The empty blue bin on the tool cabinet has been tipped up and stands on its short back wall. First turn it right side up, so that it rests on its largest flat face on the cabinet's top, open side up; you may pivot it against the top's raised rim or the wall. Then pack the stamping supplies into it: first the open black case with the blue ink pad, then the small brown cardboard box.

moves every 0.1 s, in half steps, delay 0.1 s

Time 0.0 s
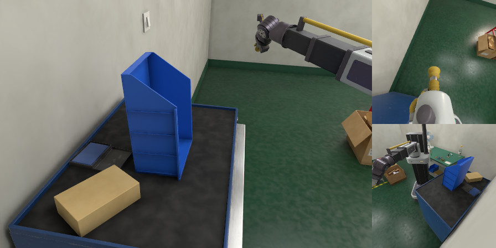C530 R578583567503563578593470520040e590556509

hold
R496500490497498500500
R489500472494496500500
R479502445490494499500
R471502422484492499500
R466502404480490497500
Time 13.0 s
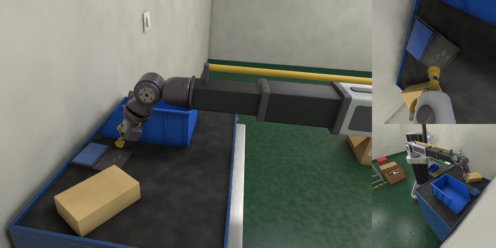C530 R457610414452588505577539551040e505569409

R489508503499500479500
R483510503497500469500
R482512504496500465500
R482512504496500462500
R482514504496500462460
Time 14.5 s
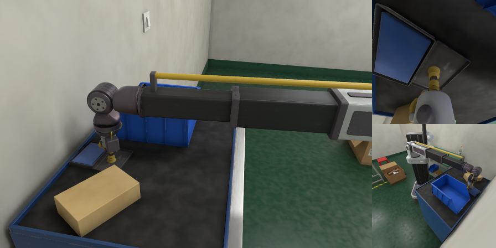C530 R450625415500600500587500550000e475577413

hold
R499482501501502501500
R499464501500506506500
R500448500501514516500
R503446500501520524500
R500446500500524528500
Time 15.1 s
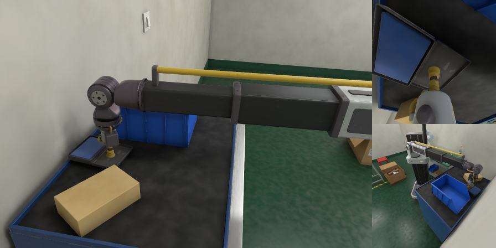C530 R450618416493600501589506544000e479569412

R500444503498526530500
R501444507497528528500
R501440510496530527500
R500438517494530525500
R501434524493530524500
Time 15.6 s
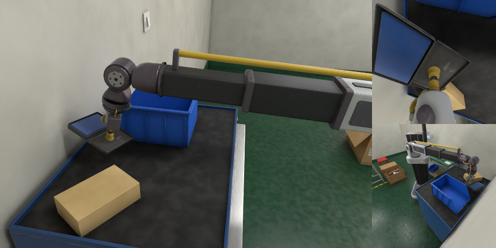C530 R450602417468595503593530519000e490559413

R503432528491532523500
R504432533493532521500
R503430534490532521500
R503432534489532520500
R503436537487532518500
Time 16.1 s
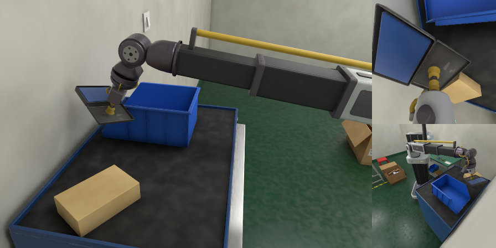C530 R451587424454589507588546493000e498547418

R504442541487534516500
R506454545486534508500
R507466547484534501500
R507486547483532494500
R507500547483532486500
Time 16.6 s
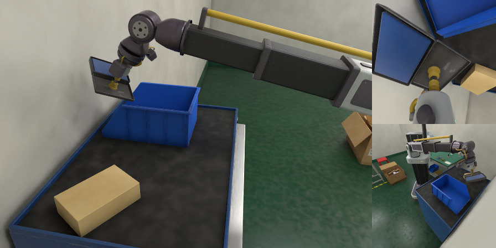C530 R452575436451586510577549460000e500538427

R507514547483530480500
R507522544485526476500
R507530544486526472500
R507532541487524473500
R507534541489526472500
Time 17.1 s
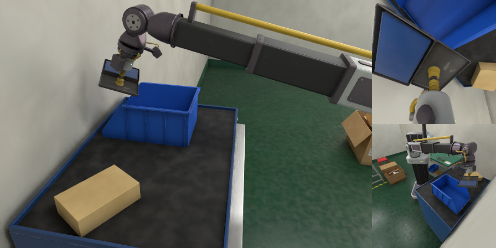C530 R454580446469595508573529438000e491539438

R510534541489526472500
R510532541489524472500
R510532538489524472500
R508526534492522477500
R507522527493516482500
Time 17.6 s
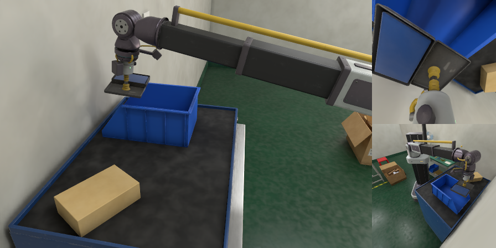C530 R456588456494600502562506422000e482544449

R504512516497508489500
hold
hold
hold
R500518500
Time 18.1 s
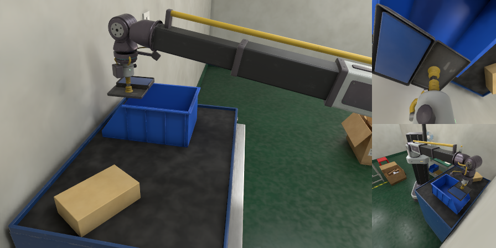C530 R457590459500600500558500419000e480546452

R500538500
R500562500
R500578500
R500586500
R499586501
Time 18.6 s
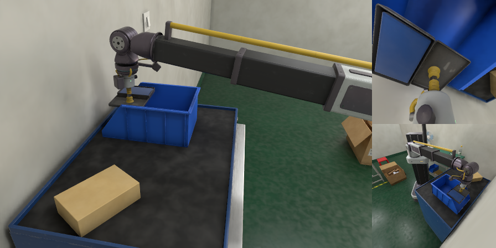C530 R457604459500600500558500419000e480560452

R499580501
R500572500
R500552500
R501536499
R500522500
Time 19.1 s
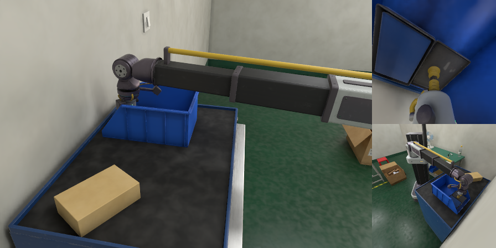C530 R456621459500600500558500419000e480574452

R500518500
R500510500
hold
hold
R500502500500500500530
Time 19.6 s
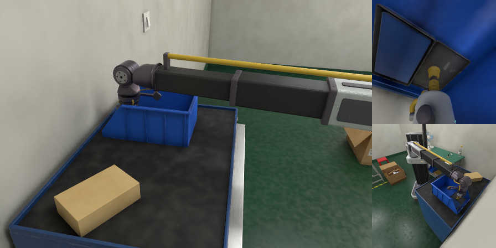C530 R456624459500600500558500419000e480576452

hold
hold
hold
hold
hold
R500488500
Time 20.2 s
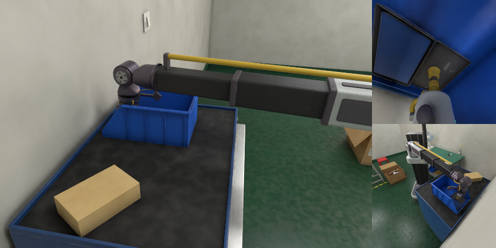C530 R456624459500600500558500419040e480576452

R500470500500498503500
R500448500503494508500
R501430501506486517500
R500416500510480524500
R500410500511478528500
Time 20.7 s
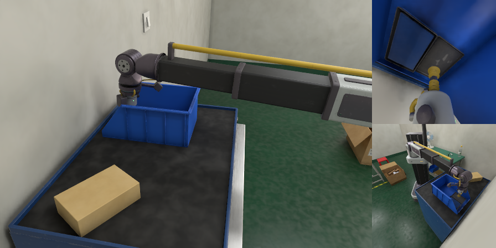C530 R456609459487599504565512425040e485564450

R499408493513476527500
R499412484513474527500
R496422465514472526500
R493432445515470521500
R492444424514466517500
